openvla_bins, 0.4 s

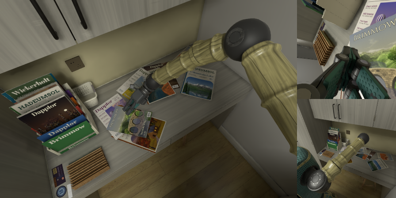R -123 66 918, -66 71 25, 41 6 91, 0. Base. Camera 909, -7 -56 -83

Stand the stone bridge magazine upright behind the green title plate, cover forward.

148 154 163 113 154 126 1 128 128 128
